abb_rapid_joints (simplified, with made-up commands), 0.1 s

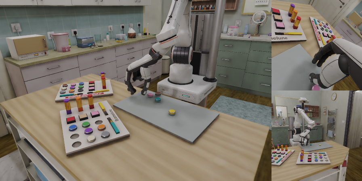R joints -17 -2 126 -64 74 93, 492 -11 55, 1 0 -100, 27 -96 1, 33, tips 21 39 176, 34 94 178, 9 94 178, -14 57 94, -31 55 85. Torso joints 423. Base. Camera 1120 524 421, -69 -60 -40, -65 76 -3
MoveAbsJ [-16.7,-1.6,126.5,-63.7,74.3,93.1], v10, fine, tool0;
g_MoveTo 33.3;
Set_thumb [21.4,39.4,176.3];
Set_index [33.9,93.8,178.2];
Set_middle [8.5,94.0,178.0];
Set_ring [-13.8,56.9,93.9];
Set_little [-30.6,55.1,84.9];
Set_torso [422.7];
Set_base [0.0,0.0,0.0];

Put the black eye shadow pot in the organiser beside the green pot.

MoveAbsJ [-17.2,-8.4,133.3,-63.5,74.9,92.6], v300, fine, tool0;
g_MoveTo 33.4;
Set_thumb [21.4,39.2,176.2];
Set_index [33.9,93.0,178.2];
Set_middle [8.5,94.1,177.9];
Set_ring [-13.9,56.9,93.2];
Set_little [-30.3,55.1,85.0];
